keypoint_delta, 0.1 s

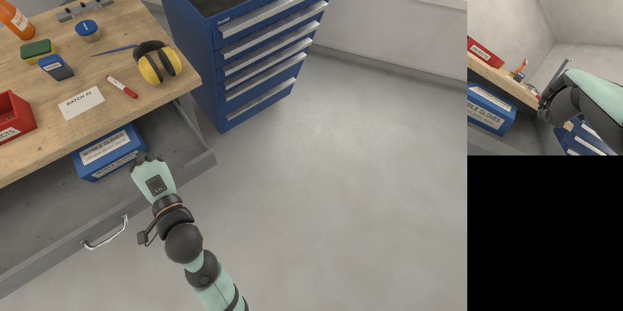R -237 477 162, -40 64 65, -34 -77 55, 5, tips 14 34 124, 21 56 126, 5 53 125, -12 43 56, -28 40 51. Base. Head -11 69. Camera 1193, 0 93 36, 100 0 0

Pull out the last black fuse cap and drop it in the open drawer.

R501500500498497502502505497t502516494i499488495m500493496r500500500l500500500 B502515519
